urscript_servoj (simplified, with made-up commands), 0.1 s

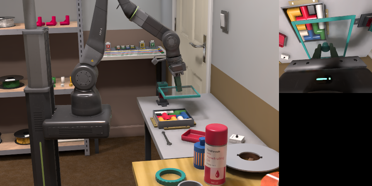R joints 0 24 101 2 46 -7, 491 -57 137, 17 3 -99, -11 99 1, 27. Torso joints 459. Base. Camera 285 -1876 654, 1 96 -28, 100 -2 -2
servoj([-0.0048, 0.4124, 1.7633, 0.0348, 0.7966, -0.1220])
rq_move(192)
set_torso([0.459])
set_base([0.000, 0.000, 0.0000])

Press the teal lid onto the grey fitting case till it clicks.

servoj([0.0936, 0.4500, 1.8189, 0.0594, 0.7041, -0.2441])
rq_move(254)
set_base([0.000, 0.000, -0.0001])
